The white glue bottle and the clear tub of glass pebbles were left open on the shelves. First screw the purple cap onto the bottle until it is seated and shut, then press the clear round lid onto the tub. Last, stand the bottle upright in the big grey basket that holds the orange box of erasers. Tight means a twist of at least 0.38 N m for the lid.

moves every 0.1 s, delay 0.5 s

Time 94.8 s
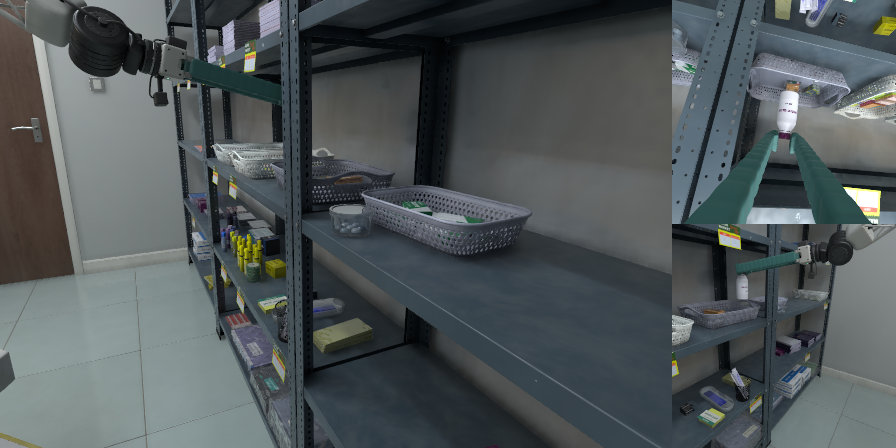C516 R476496513580522555444500583028e280410424

hold
hold
hold
R500507500
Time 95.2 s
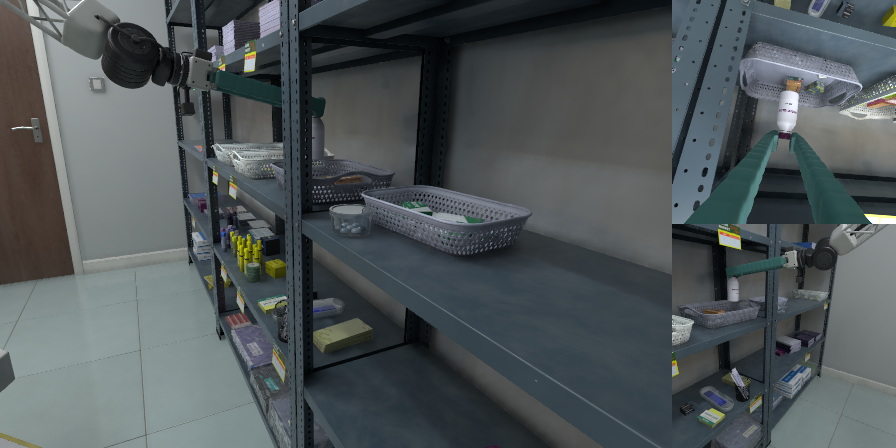C516 R485500519581521555444499583028e293413429

R500515500
R500526500
R499533500
R499536500
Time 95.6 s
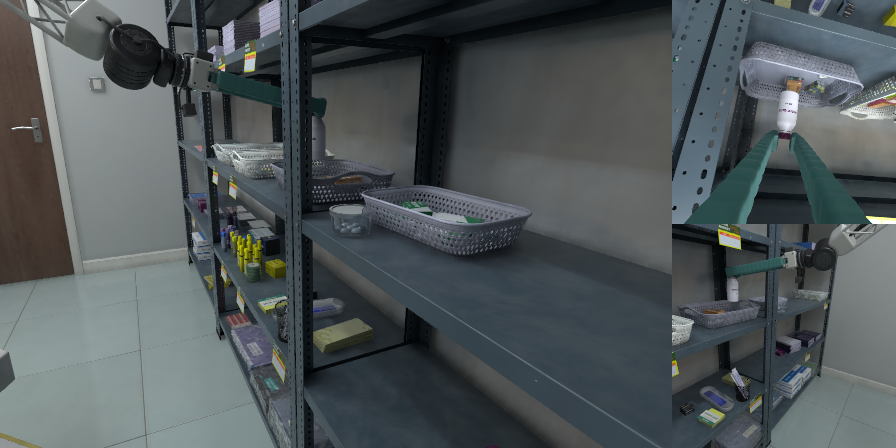C516 R485500519581521555444499583028e294413429

R499533500
R499526500499500501500
R500517500
R499511500
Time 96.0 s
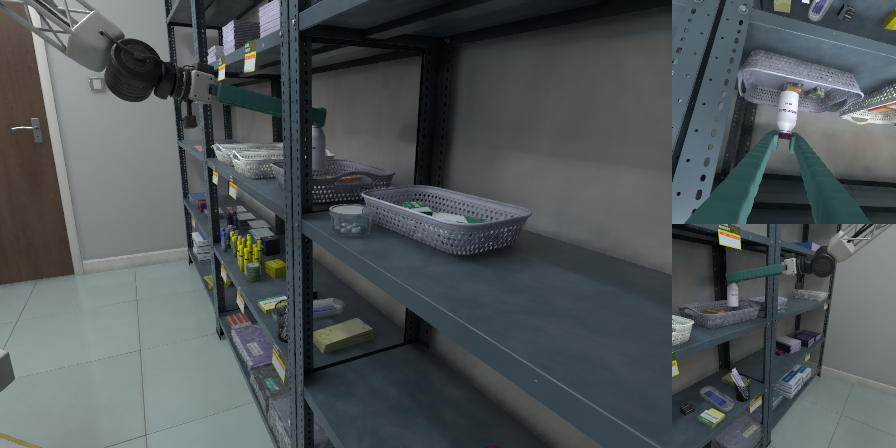C516 R485508519581521555444500583028e297413430

R500510500
hold
hold
R500501500
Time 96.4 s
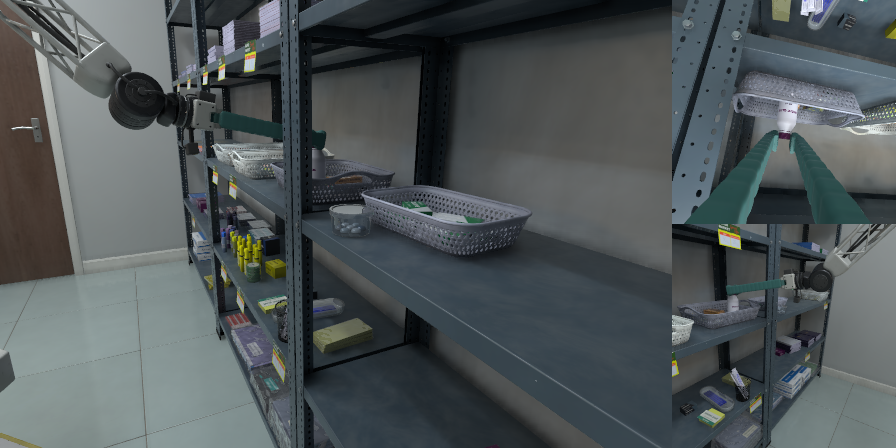C516 R485521519581521555444500583028e305415432

hold
hold
R500500500500500500534
R499500499
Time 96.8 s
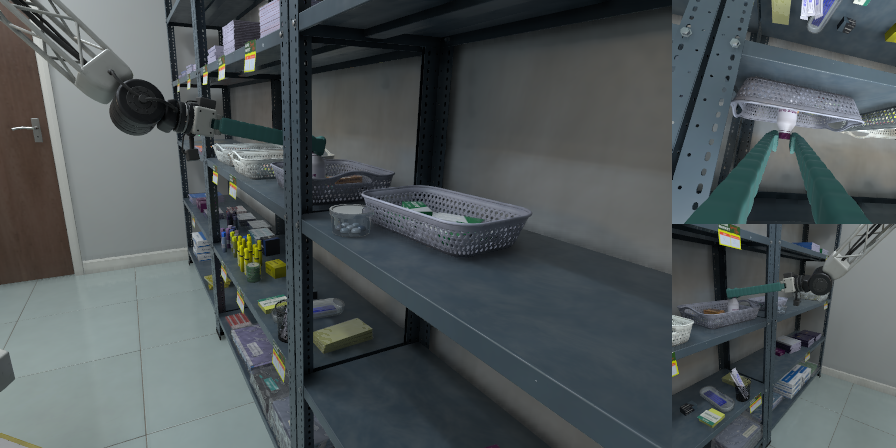C516 R485524519581521555444500583028e308416433

R495498497
R490496493
R483492489
R478491485500500500540
R470489482500500500540
R466488480500500500540
R462486480500500500533
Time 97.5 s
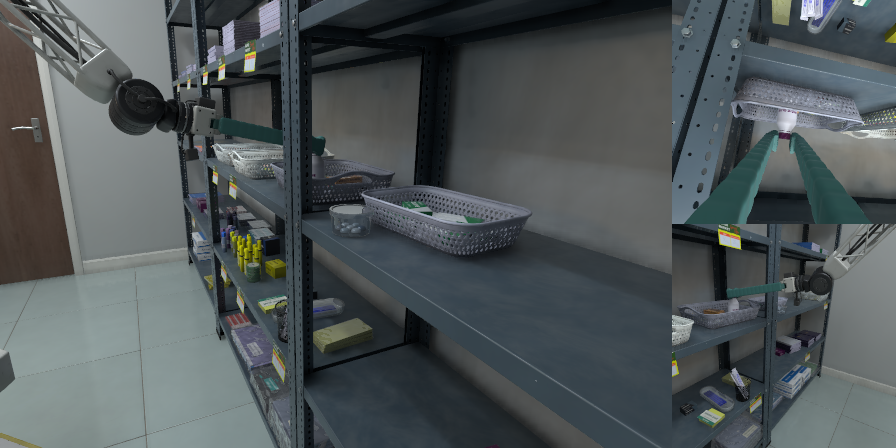C516 R484524519581521555444500583028e307416433

R462487481
R466488484
R473490487
R480494491
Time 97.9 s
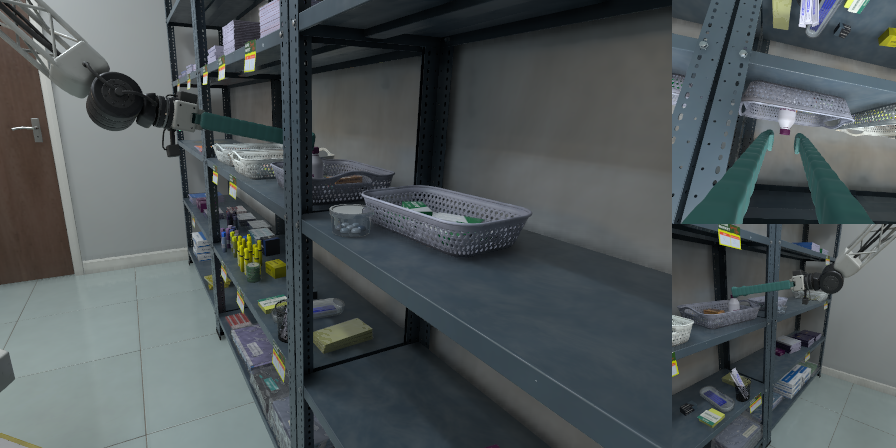C516 R475520513581521555444500583058e297413429

R485495493
R493498496
hold
hold
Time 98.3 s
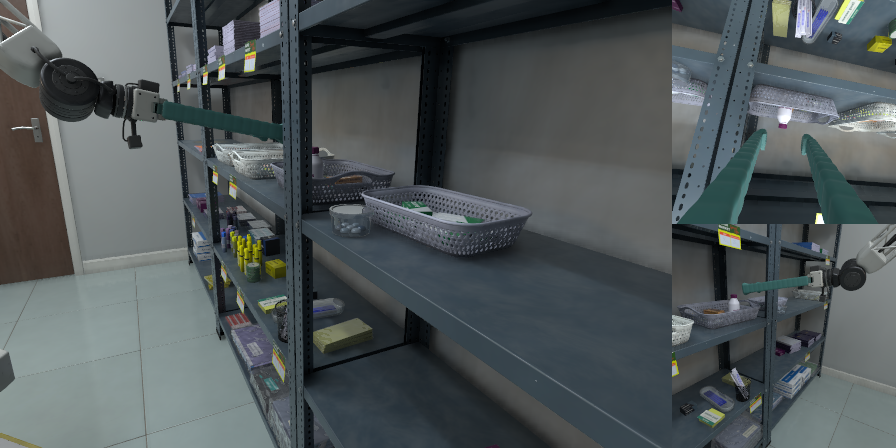C516 R460514505581520555444500583091e279410423

R500500500
hold
hold
hold
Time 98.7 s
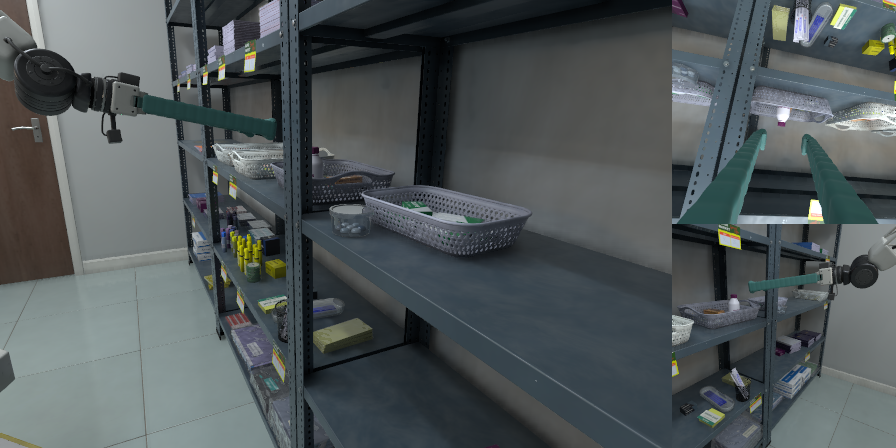C516 R453513502581520555444500583091e271410421

hold
hold
hold
hold
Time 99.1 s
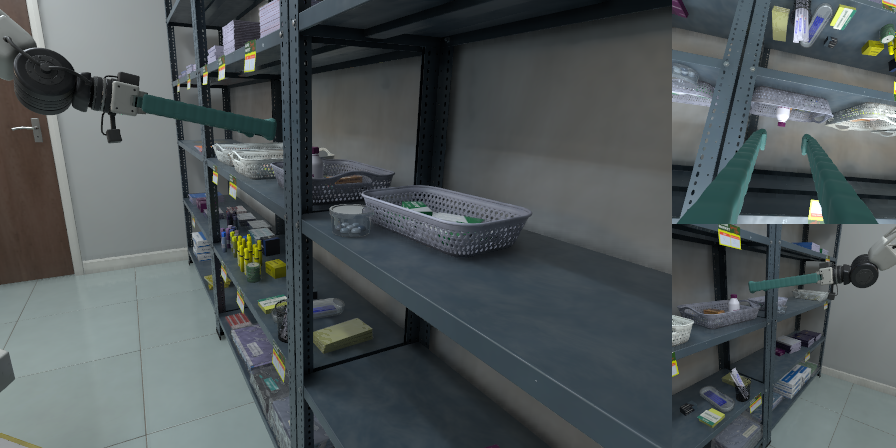C516 R453513502581521555444500583091e271410421

hold
hold
hold
hold
